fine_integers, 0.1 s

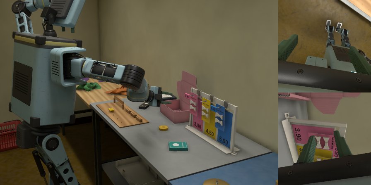R 516 -436 202, 93 -27 -23, 29 17 94, 40. L 270 247 557, 0 0 -100, 0 -100 0, 110. Base. Camera -748 -1607 747, 63 72 -28, 75 -66 0
51599,-43599,20159,13471,12976,7350,3957,27015,24694,55702,-31416,1,-7,11000,0,0,0

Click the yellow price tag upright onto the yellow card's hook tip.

51054,-39435,18996,13435,14513,6188,3958,26960,24693,55728,-31420,1,-25,11000,-15,0,0
